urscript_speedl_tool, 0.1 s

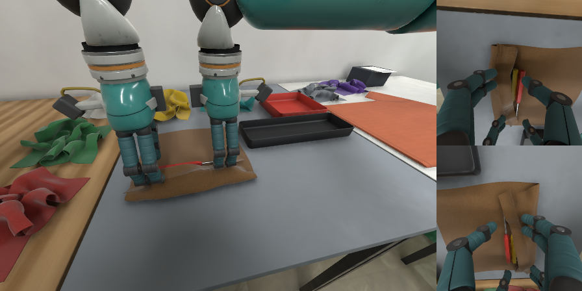R 3 204 243, 0 100 0, 19 0 -98, 41, tips 0 -30 145, 12 28 147, -12 29 147. L -115 197 200, 0 100 0, -21 0 98, 42, tips 0 30 145, 12 -29 147, -12 -29 147. Base. Head -12 38. Camera 248, 0 61 79, 100 0 0

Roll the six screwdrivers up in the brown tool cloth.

speedl(in_tool([0.003, -0.011, 0.025, 0.00, 0.00, 0.00]), a=5) # right
rq_move(171) # right
set_thumb([0.000, 0.000, 0.000]) # right
set_index([0.000, 0.000, 0.000]) # right
set_middle([0.000, 0.000, 0.000]) # right
speedl(in_tool([-0.001, 0.000, 0.015, 0.00, 0.00, 0.00]), a=5) # left
rq_move(170) # left
set_thumb([0.000, 0.000, 0.000]) # left
set_index([0.000, 0.000, 0.000]) # left
set_middle([0.000, 0.000, 0.000]) # left
set_base([0.000, 0.000, 0.00])
set_head([0.00, 0.00])
